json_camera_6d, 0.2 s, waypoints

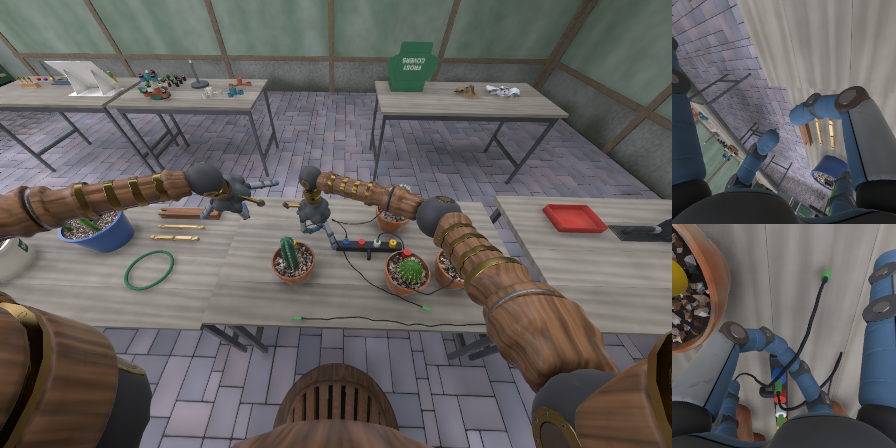R -86 24 973, -1 63 77, 74 -51 43, 0, tips 0 -7 165, 129 0 171, -3 5 166, -115 0 177. L -352 -88 832, -11 7 99, 45 89 -2, 25, tips 0 22 163, 144 0 159, 0 -23 163, -140 0 163. Base. Camera 888, 0 -63 -78
{"right": {"position": [-0.086, 0.024, 0.973], "rotation": [-0.668, -0.578, 0.469, 0.744, -0.514, 0.426], "gripper": 0.000, "thumb": [0.000, -0.007, 0.165], "index": [0.129, 0.000, 0.171], "middle": [-0.003, 0.005, 0.166], "ring": [-0.115, 0.000, 0.177]}, "left": {"position": [-0.352, -0.088, 0.832], "rotation": [0.884, -0.448, 0.130, 0.454, 0.891, -0.015], "gripper": 0.025, "thumb": [0.000, 0.022, 0.163], "index": [0.144, 0.000, 0.159], "middle": [0.000, -0.023, 0.163], "ring": [-0.140, 0.000, 0.163]}, "base": [0.000, 0.000, 0.000]}

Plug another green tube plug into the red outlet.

{"right": {"position": [-0.070, 0.039, 0.975], "rotation": [-0.648, -0.591, 0.481, 0.761, -0.499, 0.414], "gripper": 0.000, "thumb": [0.000, 0.004, 0.156], "index": [0.129, 0.000, 0.171], "middle": [0.000, -0.011, 0.154], "ring": [-0.116, 0.000, 0.177]}, "left": {"position": [-0.352, -0.089, 0.832], "rotation": [0.885, -0.447, 0.131, 0.453, 0.891, -0.014], "gripper": 0.026, "thumb": [0.000, 0.022, 0.163], "index": [0.146, 0.000, 0.157], "middle": [0.000, -0.023, 0.163], "ring": [-0.145, 0.000, 0.158]}, "base": [0.000, 0.000, 0.000]}
